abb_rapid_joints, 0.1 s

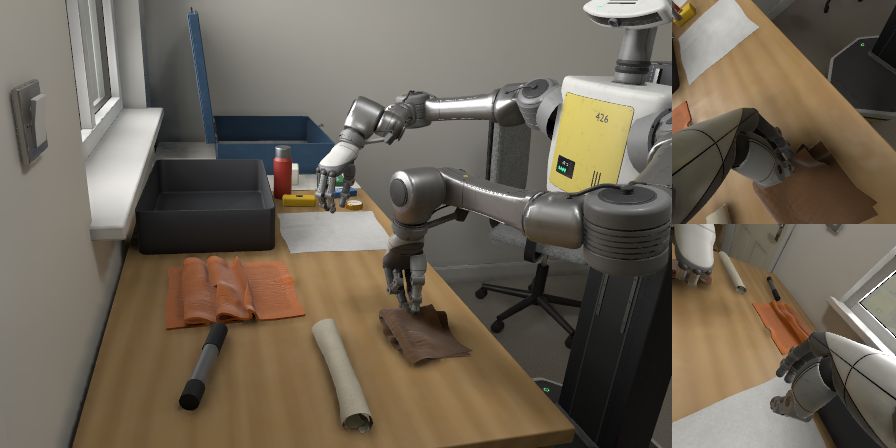R joints 50 66 -51 122 60 -61 33, 624 -219 113, 0 0 -100, 83 56 0, 29, tips 15 28 134, 25 74 135, 7 73 135, -11 43 71. L joints 68 51 -72 114 81 -78 -14, 567 163 36, 0 50 -87, -1 87 50, 0, tips 17 -43 133, 26 -60 135, 7 -60 134, -11 -47 60. Torso joints 641. Base. Camera 953 1004 551, -24 -90 -36, -97 24 5
T_ROB_R: MoveAbsJ [50.2,66.0,-51.3,122.0,59.9,-60.9,33.5], vmax, fine, tool0;
T_ROB_R: g_MoveTo 29.3;
T_ROB_R: Set_thumb [14.8,27.9,134.5];
T_ROB_R: Set_index [25.4,73.5,135.4];
T_ROB_R: Set_middle [7.0,73.4,135.3];
T_ROB_R: Set_ring [-10.7,43.3,71.1];
T_ROB_L: MoveAbsJ [67.6,50.9,-71.8,113.5,80.6,-78.4,-14.3], vmax, fine, tool0;
T_ROB_L: g_MoveTo 0.1;
T_ROB_L: Set_thumb [17.5,-43.5,133.2];
T_ROB_L: Set_index [25.7,-60.0,135.1];
T_ROB_L: Set_middle [7.5,-59.5,134.0];
T_ROB_L: Set_ring [-10.9,-46.8,60.2];
Set_torso [641.0];
Set_base [0.0,0.0,0.0];

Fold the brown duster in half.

T_ROB_R: g_MoveTo 29.1;
T_ROB_R: Set_thumb [14.8,28.6,133.9];
T_ROB_R: Set_index [26.0,73.0,135.1];
T_ROB_R: Set_middle [7.2,72.7,134.7];
T_ROB_R: Set_ring [-10.7,44.0,70.6];
T_ROB_L: MoveAbsJ [68.2,49.1,-72.8,113.0,79.5,-79.5,-13.3], vmax, fine, tool0;
T_ROB_L: g_MoveTo 0.0;
T_ROB_L: Set_thumb [19.6,-65.0,123.8];
T_ROB_L: Set_index [23.4,-48.9,130.8];
T_ROB_L: Set_middle [6.2,-49.8,129.1];
